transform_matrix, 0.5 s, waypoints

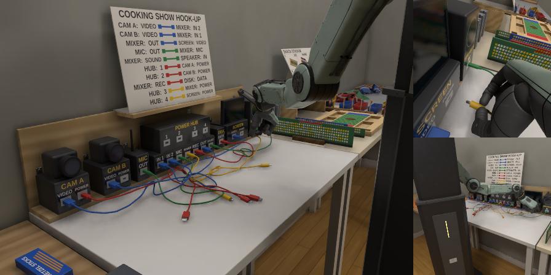R -42 -712 40, 24 -31 -92, -88 -46 -7, 0, tips 23 42 129, 25 66 131, 8 54 76, -14 52 67. Base. Camera 624 500 426, -33 -90 -27, -94 35 -1
matrix: 0.405 -0.884 0.235 -0.042 -0.830 -0.463 -0.311 -0.712 0.384 -0.069 -0.921 0.040; gripper: 0.000; thumb: 0.023 0.042 0.129; index: 0.025 0.066 0.131; middle: 0.008 0.054 0.076; ring: -0.014 0.052 0.067
base: 0.000 0.000 0.000

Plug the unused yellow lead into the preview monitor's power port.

matrix: 0.407 -0.882 0.237 -0.031 -0.826 -0.467 -0.315 -0.727 0.389 -0.068 -0.919 0.038; thumb: 0.026 0.060 0.119; index: 0.029 0.049 0.120; ring: -0.014 0.052 0.066
